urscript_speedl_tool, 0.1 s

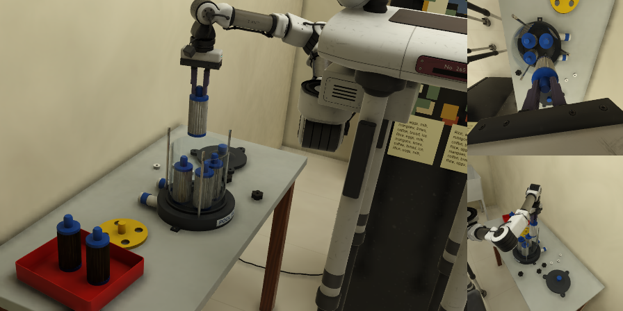R -51 504 1461, 0 100 1, -99 0 14, 21. Base. Camera 880, 4 43 90, 100 -9 0

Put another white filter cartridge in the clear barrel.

speedl(in_tool([0.006, 0.002, 0.008, 0.00, 0.00, 0.00]), a=5)
rq_move(255)
set_base([0.000, 0.000, 0.00])
